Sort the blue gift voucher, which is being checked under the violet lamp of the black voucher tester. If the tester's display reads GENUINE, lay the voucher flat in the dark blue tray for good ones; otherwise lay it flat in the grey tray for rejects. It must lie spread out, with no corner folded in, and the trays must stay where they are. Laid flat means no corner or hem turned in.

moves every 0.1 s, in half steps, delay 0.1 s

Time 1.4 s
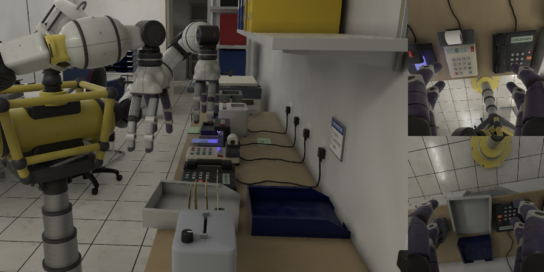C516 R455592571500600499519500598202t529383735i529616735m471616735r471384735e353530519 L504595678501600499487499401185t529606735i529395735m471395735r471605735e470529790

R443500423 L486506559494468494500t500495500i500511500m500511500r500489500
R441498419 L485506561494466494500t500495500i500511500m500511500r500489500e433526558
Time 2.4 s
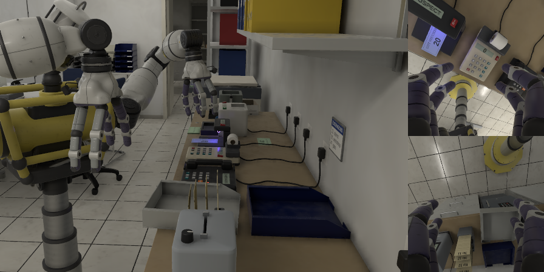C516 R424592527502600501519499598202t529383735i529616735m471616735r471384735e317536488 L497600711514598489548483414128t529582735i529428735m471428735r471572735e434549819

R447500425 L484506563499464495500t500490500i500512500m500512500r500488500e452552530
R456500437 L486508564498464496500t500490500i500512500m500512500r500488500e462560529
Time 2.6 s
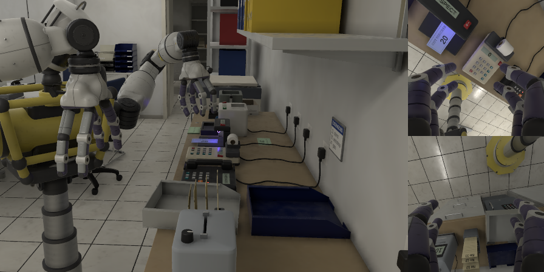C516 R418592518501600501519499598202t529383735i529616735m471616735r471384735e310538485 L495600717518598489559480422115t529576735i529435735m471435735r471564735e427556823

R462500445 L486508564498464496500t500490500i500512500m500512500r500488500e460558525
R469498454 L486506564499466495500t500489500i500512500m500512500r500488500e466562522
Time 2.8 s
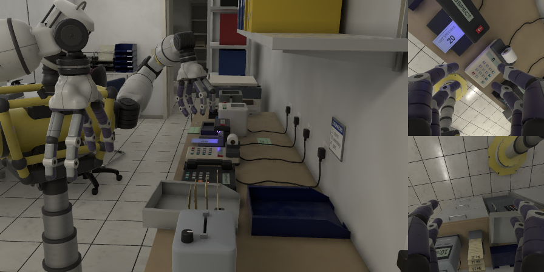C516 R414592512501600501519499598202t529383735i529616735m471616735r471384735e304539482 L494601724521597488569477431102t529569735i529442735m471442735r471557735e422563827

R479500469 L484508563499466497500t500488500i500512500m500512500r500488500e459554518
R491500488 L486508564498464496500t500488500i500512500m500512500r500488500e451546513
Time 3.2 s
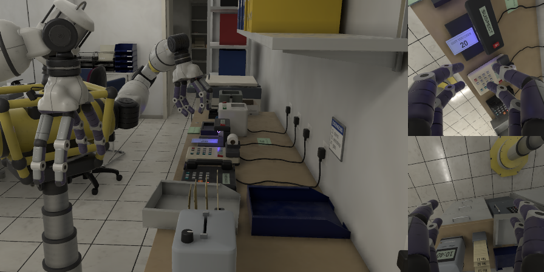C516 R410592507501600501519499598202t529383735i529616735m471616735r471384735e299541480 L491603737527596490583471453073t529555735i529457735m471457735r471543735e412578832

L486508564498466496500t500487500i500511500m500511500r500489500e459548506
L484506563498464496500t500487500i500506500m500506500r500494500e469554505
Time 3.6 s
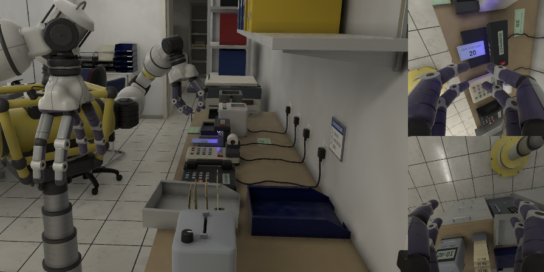C516 R410592507500600500519500598202t529383735i529616735m471616735r471384735e300540480 L488605751533594493591466477044t529538735i529469735m471469735r471531735e403592834

L488502544501474498500t500500499i500504499m500504499e487532502
L491504539501478498500t500498499i500502499m500502499r500498499e499534502
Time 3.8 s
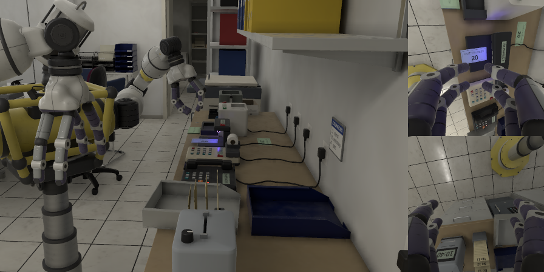C516 R410592507500600500519500598202t529383735i529616735m471616735r471384735e300540480 L486606756535594495593465487040t529535734i529470734m471470734r471529734e398597834

L496504526501486498500t500495500i500501500m500501500r500499500
L497500510503494499500i500501500m500501500r500499500
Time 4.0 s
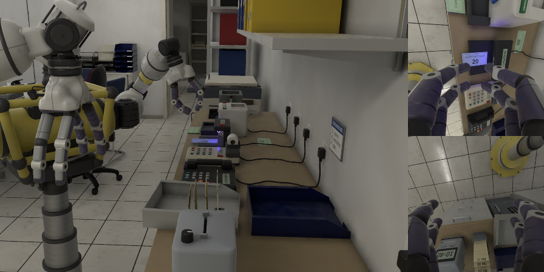C516 R410592507500600500519500598202t529383735i529616735m471616735r471384735e300540480 L486607760536593496593464495037t529534734i529472734m471472734r471528734e398602834

L499496502t500498500
Li500499500m500499500r500501500
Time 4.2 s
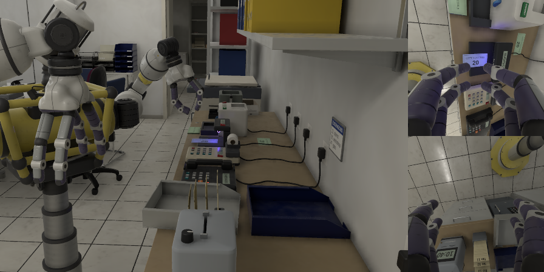C516 R410592507500600500519500598202t529383735i529616735m471616735r471384735e300540480 L485606761536593497593463496034t529532734i529472734m471472734r471528734e397603834

Lt500499501i500497501m500497501r500503501
R500504500 L500504500
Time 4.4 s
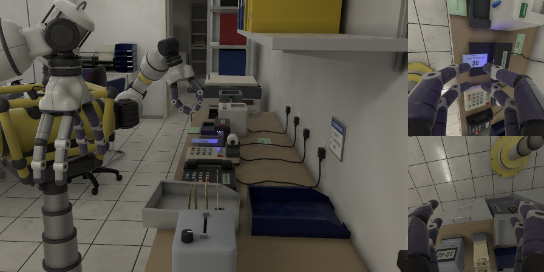C516 R410592507500600500519500598202t529383735i529616735m471616735r471384735e300540480 L485606761536593498593464495034t529531734i529472734m471472734r471528734e397602834

R501516498e504528493 L500514500t500499500e488502497
R501532498e510552487 L500530500e488518497
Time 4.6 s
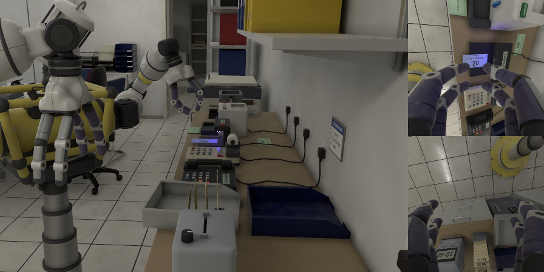C516 R410593507500600500519500598202t529383735i529616735m471616735r471384735e300540480 L485607761536593498593464495035t529531735i529470735m471470735r471530735e397602834

R499548497e511564485 L501542498500500500500e495540497
R500552500e508564486 L503550499e499550497
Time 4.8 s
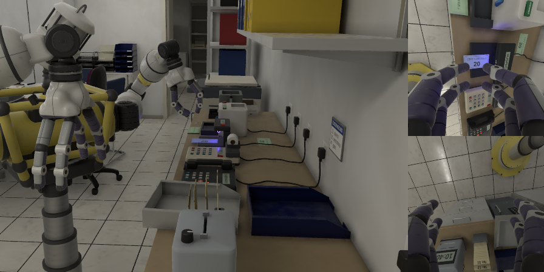C516 R410597506500600500519500598202t529383735i529616735m471616735r471384735e301546479 L485611761536593498593464495035t529530734i529470735m471470735r471530735e395603833

R500548500e509560489 L499546502e502548497
R501540498e510554492 L498538499e504546498
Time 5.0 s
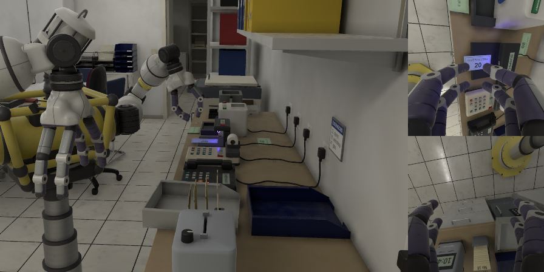C516 R410603507500600500519500598202t529383735i529616735m471616735r471384735e301553477 L486617761536593498593464495035t529530734i529470735m471470735r471530735e395609833

R500538500e510550492 L500538500e505542496
R500538500e509548493 L502538501e505538496
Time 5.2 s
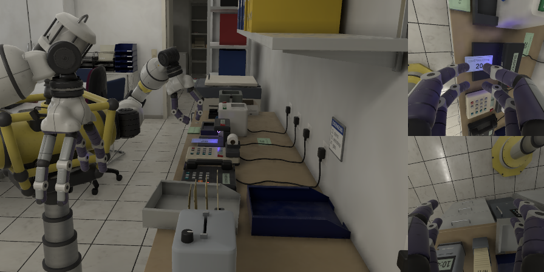C516 R410607506500600500519500598202t529383735i529616735m471616735r471384735e302558476 L485620761536593498593464495035t529530734i529470735m471470735r471530735e396614833

R500540500e509550493 L500540500e505542496
R500544500e510556492 L498542499e505546496
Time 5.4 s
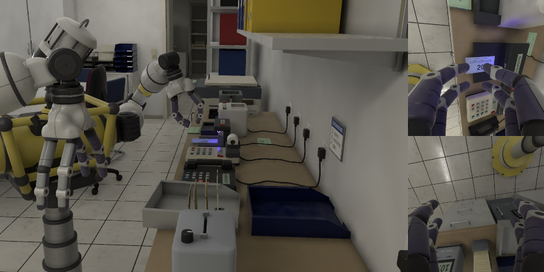C516 R410611506500600500519500598202t529383735i529616735m471616735r471384735e303564475 L486624761536593498593464495035t529530734i529470735m471470735r471530735e396619832

R500544500e511558490 L500544500e508548495
R500538500e510550492 L500538500e508542495
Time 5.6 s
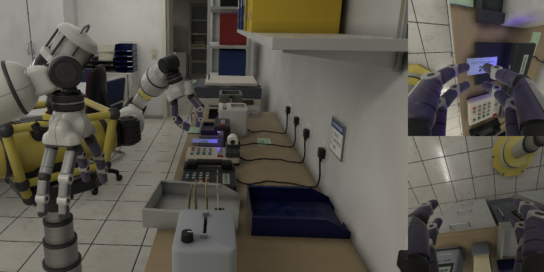C516 R410616506500600500519500598202t529383735i529616735m471616735r471384735e304570474 L486629761536593498593464495035t529530734i529470735m471470735r471530735e396624832

R499534502e510548492 L500536500e508542495
R499532502e511548493 L500534500e508540495
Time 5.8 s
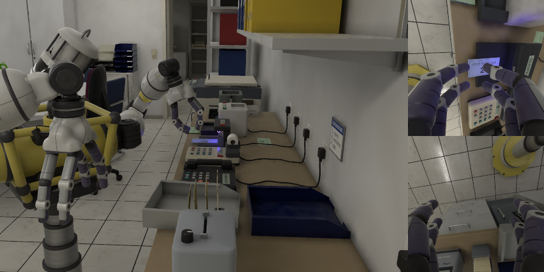C516 R410620506500600500519500598202t529383735i529616735m471616735r471384735e305575473 L485633761536593498593464495035t529530734i529470735m471470735r471530735e397629831

R500522500e512542495 L500522500e508530495
R499506502e513524498 L499508502
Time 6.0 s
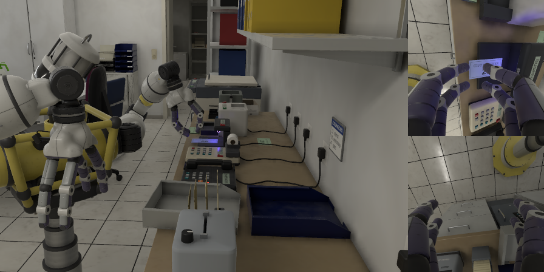C516 R410624507500600500519500598202t529383735i529616735m471616735r471384735e305581472 L486637761536593498593464495035t529530734i529470735m471470735r471530735e397634831

hold
hold
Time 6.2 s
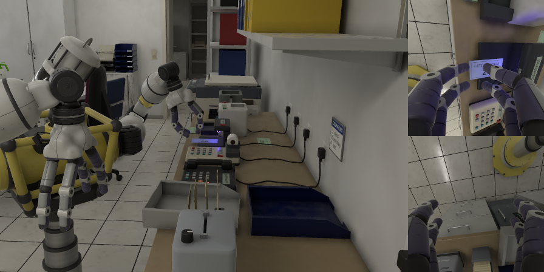C516 R410623507500600500519500598202t529383735i529616735m471616735r471384735e306584472 L486637761536593498593464495035t529530734i529470735m471470735r471530735e398637830

R500504500
hold
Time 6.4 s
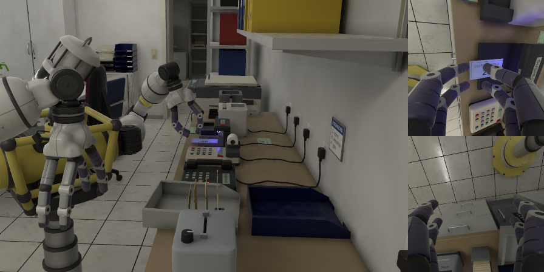C516 R410623507500600500519500598202t529383735i529616735m471616735r471384735e307583472 L485637761536593498593464495035t529530734i529470735m471470735r471530735e398636830

L500504500
L498514499
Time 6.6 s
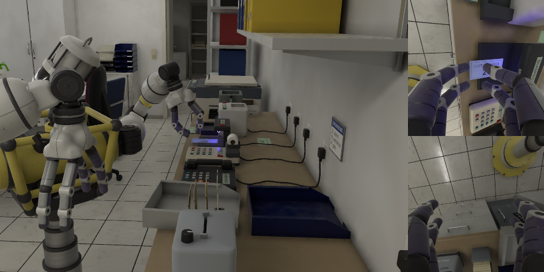C516 R410623507500600500519500598202t529383735i529616735m471616735r471384735e307584472 L485637761536593498593464495035t529530734i529470735m471470735r471530735e398636830

L499524497e503524499
L500532496e507534500
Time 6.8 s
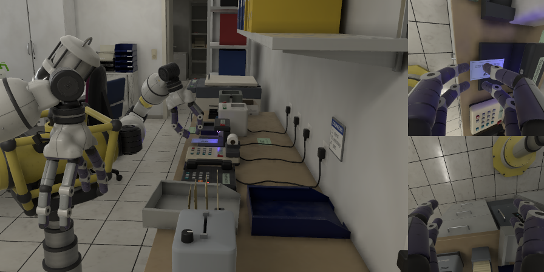C516 R410623507500600500519500598202t529383735i529616735m471616735r471384735e307584472 L485639761536593498593464495035t529530734i529470735m471470735r471530735e398637830

L500536496e507540500
L501534498e505536499
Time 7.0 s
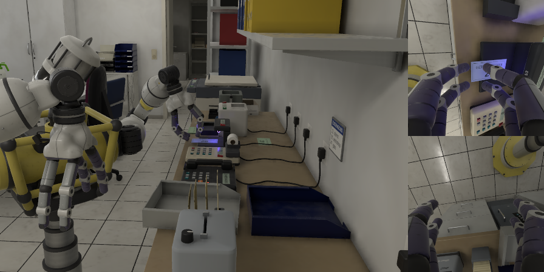C516 R410623507500600500519500598202t529383735i529616735m471616735r471384735e307584472 L486643760536593498593464495035t529530734i529470735m471470735r471530735e398641830

L503530499e501530498
L505522499e505518499
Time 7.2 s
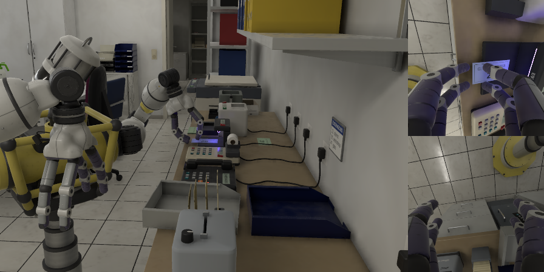C516 R410623507500600500519500598202t529383735i529616735m471616735r471384735e307584472 L486646760536593498593464495035t529530734i529470735m471470735r471530735e399645830

L507514500e503508499
L512506500501500498500e504504500
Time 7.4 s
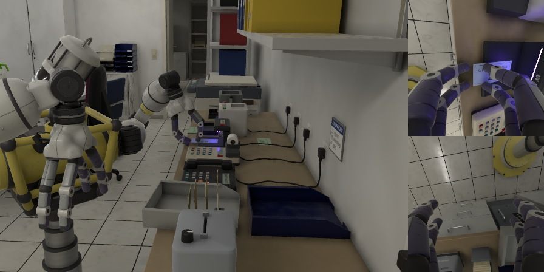C516 R410623507500600500519500598202t529383735i529616735m471616735r471384735e307584472 L486648760536593498593464495035t529530734i529470735m471470735r471530735e399647830

L516506500500500496500
L524504498500500493500
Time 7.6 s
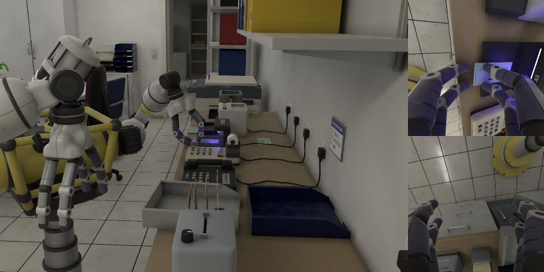C516 R410624507500600500519500598202t529383735i529616735m471616735r471384735e307584472 L487648760537593498593463495034t529530734i529470734m471470734r471530734e399648830

L526502499500500493500i500499500m500499500
L524502498501500491500
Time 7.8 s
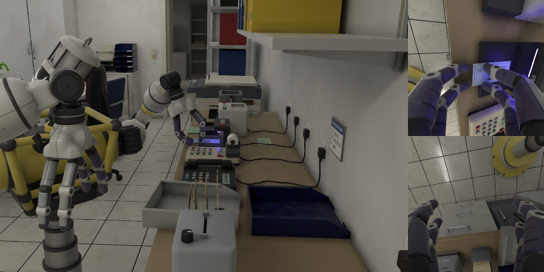C516 R410623507500600500519500598202t529383735i529616735m471616735r471384735e307584472 L490648760539592498592461496034t529530734i529471734m471471734r471530735e400649830

L522498499500500488500
L519488499500500488500i500498501m500498501
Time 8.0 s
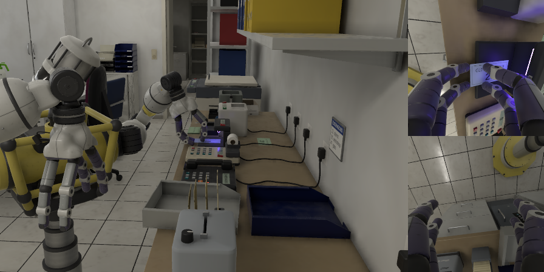C516 R410624507500600500519500598202t529383735i529616735m471616735r471384735e307584472 L493648760541591498591459495034t529530734i529471734m471471734r471530735e401649830

L515480497500500488500
L513474498500500488500
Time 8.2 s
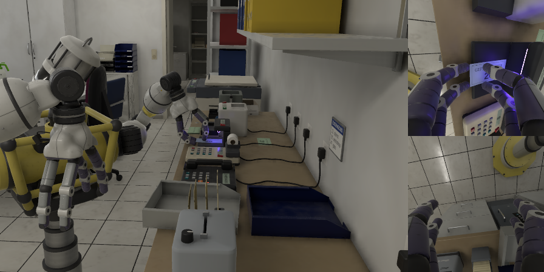C516 R410623507500600500519500598202t529383735i529616735m471616735r471384735e307584472 L495647760545589498589455495035t529530734i529470735m471470735r471530735e402651830

L512474500499500490500i500501500m500501500
L514478499i500501500m500501500
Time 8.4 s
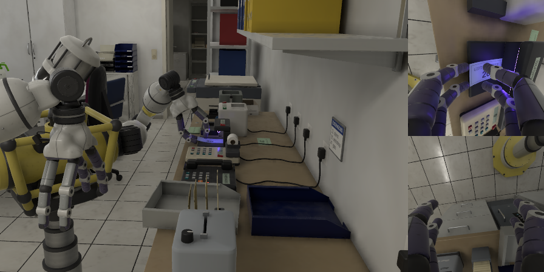C516 R410623507500600500519500598202t529383735i529616735m471616735r471384735e307584472 L496644760548588498587452495035t529530734i529469735m471469735r471530735e403651830

L514484499
L513488498
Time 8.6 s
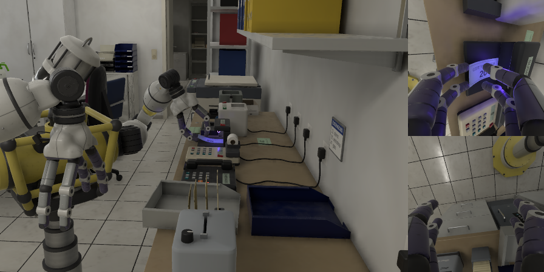C516 R410623507500600500519500598202t529383735i529616735m471616735r471384735e307584472 L498641759549587498587451496035t529530734i529470735m471470735r471530735e404650830

L508492498
hold
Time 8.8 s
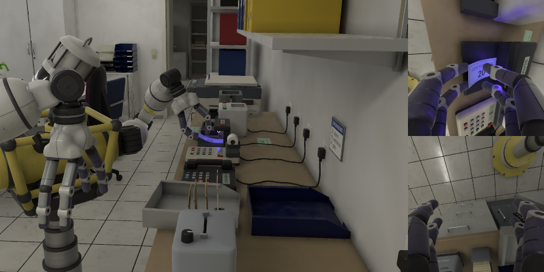C516 R410623507500600500519500598202t529383735i529616735m471616735r471384735e307584472 L499640759549587497587451496035t529530734i529470735m471470735r471530735e405648830

L502500501
hold
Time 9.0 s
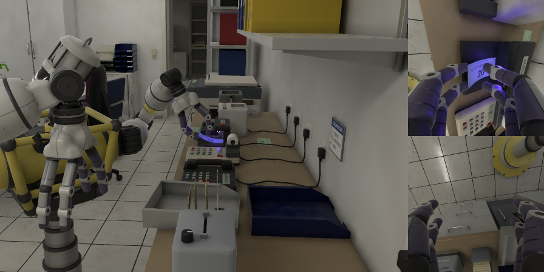C516 R410624507500600500519500598202t529383735i529616735m471616735r471384735e307584472 L499640759549587498587451496035t529530734i529470735m471470735r471530735e406647830

hold
Lt500496501i500506500m500506500r500494500
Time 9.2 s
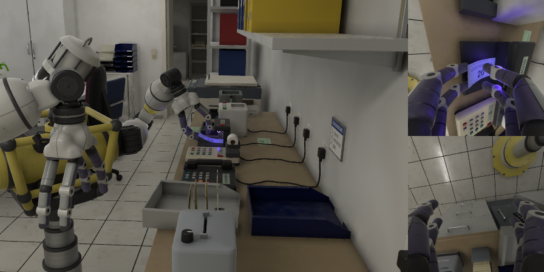C516 R410624507500600500519500598202t529383735i529616735m471616735r471384735e307584472 L499640759549587497587451496035t529530734i529470735m471470735r471530735e406648830

hold
Lt500495500i500506500m500506500r500494500
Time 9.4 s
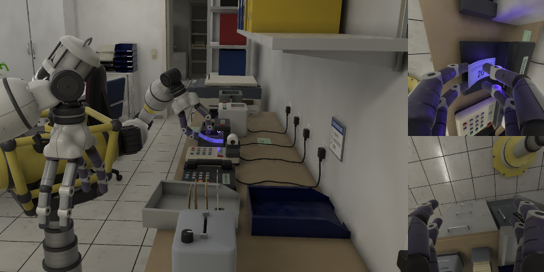C516 R410624507500600500519500598202t529383735i529616735m471616735r471384735e307584472 L499640759549587497587450496030t529528735i529472735m471472735r471528735e406648830

Lt500494500i500506500m500506500r500494500
Lt500494500i500506500m500506500r500494500
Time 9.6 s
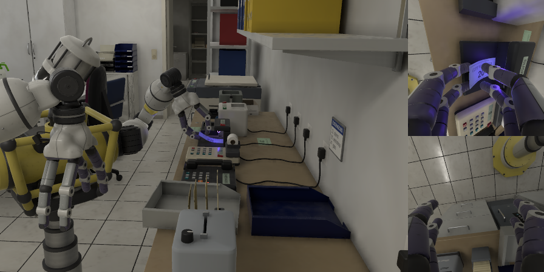C516 R410624507500600500519500598202t529383735i529616735m471616735r471384735e307584472 L499640759549587498587450496024t529525735i529476735m471476735r471524735e406648830

Lt500494500i500506500m500506500r500494500
Lt500494500i500506500m500506500r500494500
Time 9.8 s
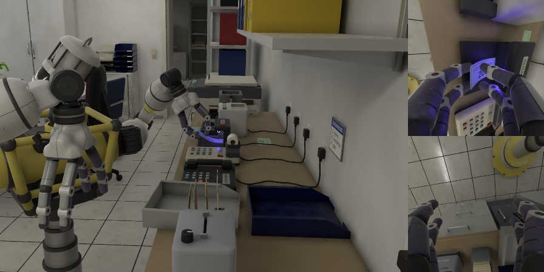C516 R410624507500600500519500598202t529383735i529616735m471616735r471384735e307584472 L499640759550587498587450496016t529521735i529480735m471480735r471521735e406648830

Lt500494500i500506500m500506500r500494500
Lt500494500i500506500m500506500r500494500
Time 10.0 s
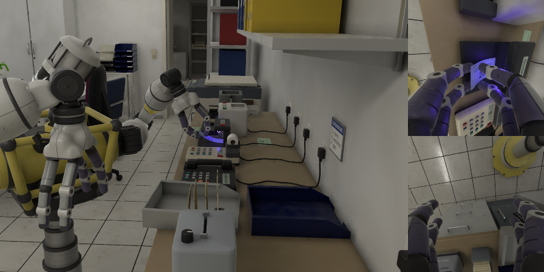C516 R410624507500600500519500598202t529383735i529616735m471616735r471384735e307584472 L499640759549587498587450496009t529517735i529483735m471483735r471517735e406648830

Lt500494500i500506500m500506500r500494500
Lt500494500i500506500m500506500r500494500
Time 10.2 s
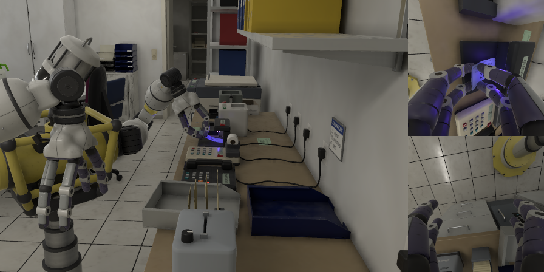C516 R410624507500600500519500598202t529383735i529616735m471616735r471384735e307584472 L499640759549587498587450496002t529514735i529487735m471487735r471514735e406648830

Lt500494499i500506499m500506499r500494499
Lt500492499i500508499m500507499r500492499
Lt500494497i500507497m500507497r500493497
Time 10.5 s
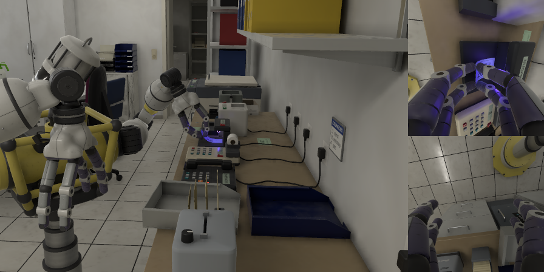C516 R410624507500600500519500598202t529383735i529616735m471616735r471384735e307584472 L499640759549587498587450496000t529512736i529487736m471488736r471512736e406648830

Lt500491496i500512495m500511495r500488495
Lt500487494i500517493m500517493r500483493
hold
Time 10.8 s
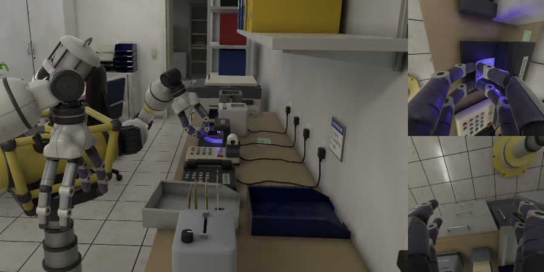C516 R410624507500600500519500598202t529383735i529616735m471616735r471384735e307584472 L499640759549587498587450496000t529512736i529488736m471488736r471512736e406648830

hold
R500494500 L500496500
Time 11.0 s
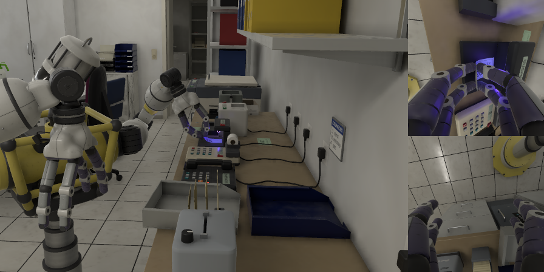C516 R410624507500600500519500598202t529383735i529616735m471616735r471384735e307584472 L499640759550587497587450496000t529512736i529488736m471489736r471512737e406648830

R500486500e502492501 L500488500e483478502
R499474502e502482501 L499478502r500483493e470460503
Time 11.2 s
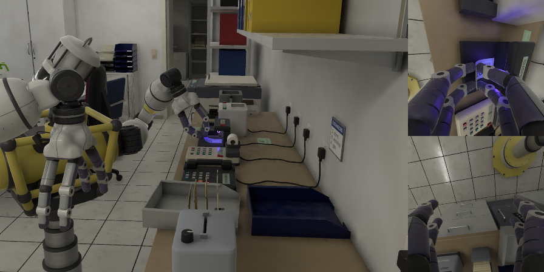C516 R410623507500600500519500598202t529383735i529616735m471616735r471384735e307584472 L499640759550587498587450496000t530512736i529488736m471489736r471512737e406647830

R497464501e501470503 L497466501e469448505
R499456502498500499500e500462504 L500458500498500499500e474442505
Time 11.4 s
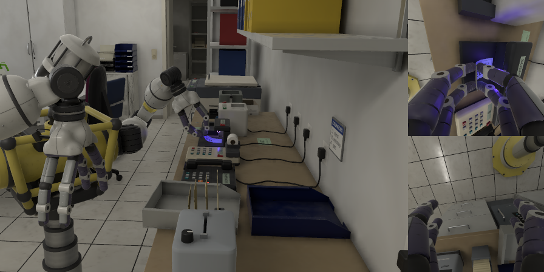C516 R410621507500600500519500598202t529383735i529616735m471616735r471384735e307582472 L499638759549587498587451496000t530512736i529488736m471489736r471512737e403643831

R500452500e500458507 L500450500e476436505
R500452500e502458508 L500450500e481440505
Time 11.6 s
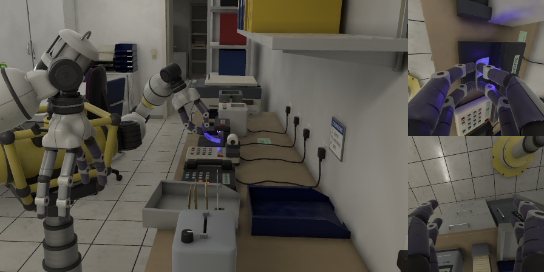C516 R410616507500600500519500598202t529383735i529616735m471616735r471384735e307578473 L499633759549587498587451496000t530512736i529488736m471489736r471512737e401636831

R500460500e501464505 L499460502e486454504
R500466500e501466503 L500464500e491462504
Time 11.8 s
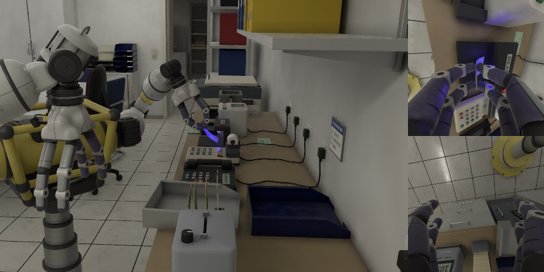C516 R410610507500600500519500598202t529383735i529616735m471616735r471384735e307573473 L499627759549587498587451496000t530512736i529488736m471489736r471512737e399629832

R500462500e500462504 L500462500e492458505
R500460500e500460504 L500460500e494456503
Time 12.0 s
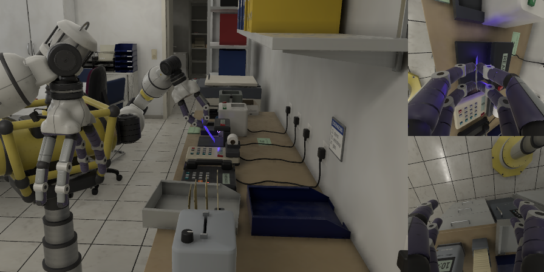C516 R410607507500600499519500598202t529383735i529616735m471616735r471384735e307570474 L499624759549587497587451496000t529512736i529488736m471489736r471512737e398624832

R500466500e499464502 L500464500e495460504
R501462498e499462502 L501460498e495458504
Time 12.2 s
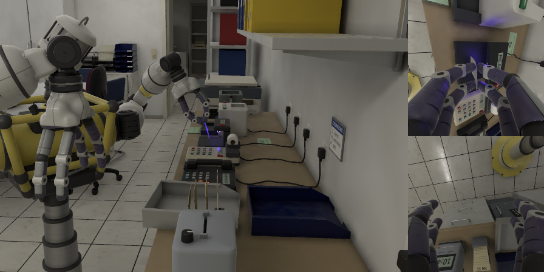C516 R410602507500600499519501598202t529383735i529616735m471616735r471384735e307565474 L499619760549587497587450496000t530512736i529488736m471489736r471512737e397619833

R500456500e500458504 L500456500e495452504
R500460500e498460503 L500460500e496456502
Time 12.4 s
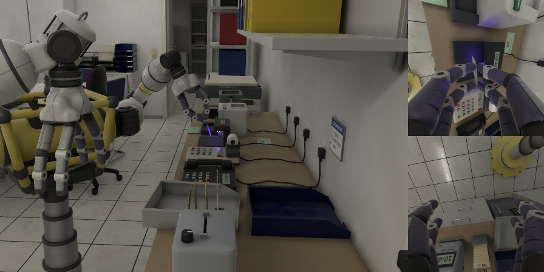C516 R410598507500600499519501598202t529383735i529616735m471616735r471384735e307562474 L499615759550587497587450496000t530512736i529488736m471489736r471512737e397614833

R501464498e499464502 L500462500e498460503
R501462498e499462502 L500462500e496460502
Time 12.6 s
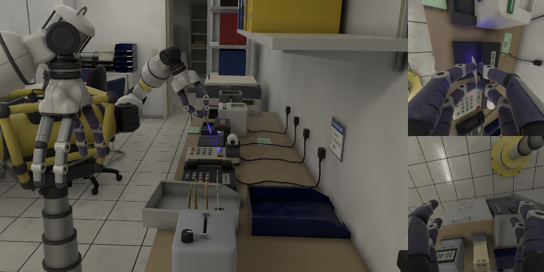C516 R410594507500600499519501598202t529383735i529616735m471616735r471384735e307557475 L499611759550587497587450496000t530512736i529488736m471489736r471512737e396609833

R500460500e501462503 L500460500e496456502
R500462500e501464503 L502460501e499458502
